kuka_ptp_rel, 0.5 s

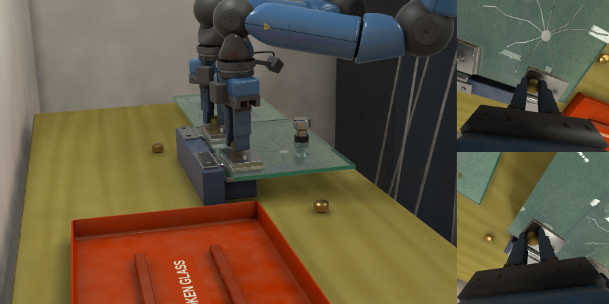R joints -14 5 95 0 -100 -32, 456 -120 89, 0 0 -100, -72 69 0, 25. L joints -21 7 93 0 -100 32, 456 70 90, 0 0 -100, -20 98 0, 25. Torso joints 845. Base. Camera 739 1279 454, -20 -93 -30, -97 22 -3

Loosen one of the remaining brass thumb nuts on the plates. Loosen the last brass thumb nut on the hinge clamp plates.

R: PTP_REL {A1 -0.01, A2 0.11, A3 -0.09, A4 0.03, A5 -0.18, A6 -59.95}
R: GRIP(12.7)
L: PTP_REL {A1 0.14, A2 -0.05, A3 0.09, A4 0.41, A5 -0.11, A6 59.69}
L: GRIP(13.0)
